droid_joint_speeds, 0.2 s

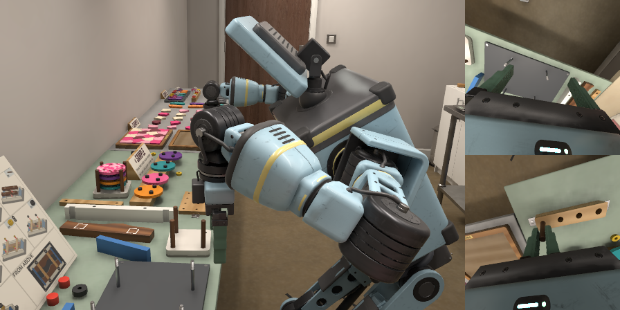R joints 115 98 -81 91 91 -93 2, 358 -651 78, -1 0 -100, 14 99 0, 13. L joints 136 76 -80 118 106 -110 45, 401 384 202, 0 0 -100, 0 100 0, 110. Torso joints 352. Base. Camera 448 1102 604, -10 -94 -32, -100 10 2

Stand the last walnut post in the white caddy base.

[0.00, 0.00, 0.00, 0.00, 0.00, 0.00, 0.00, 1.00, 0.00, 0.00, 0.00, 0.00, 0.00, 0.00, 0.00, 0.00, 0.000, 0.000, 0.000, 0.00]
